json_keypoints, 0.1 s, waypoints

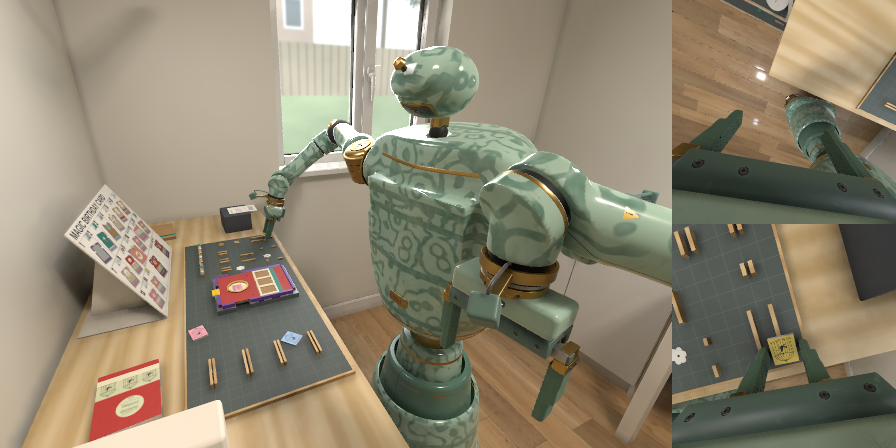R 219 -658 28, 29 -7 -95, -24 -97 0, 42. L 335 319 250, -1 0 -100, -1 -100 0, 110. Base. Camera 651 453 555, -52 -76 -39, -83 56 1
{"right": {"points": [184.2, -649.2, 142.0, 226.7, -627.7, 27.5, 211.7, -688.0, 27.5]}, "left": {"points": [336.6, 319.7, 370.0, 335.0, 254.3, 250.3, 336.0, 384.3, 249.8]}, "base": [0.0, 0.0, 0.000]}

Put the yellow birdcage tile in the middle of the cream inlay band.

{"right": {"points": [183.9, -649.1, 142.6, 226.1, -629.1, 28.1, 211.8, -686.5, 28.1]}, "left": {"points": [336.2, 319.4, 370.4, 336.1, 254.4, 250.4, 336.1, 384.4, 250.4]}, "base": [-0.4, -0.4, 0.000]}
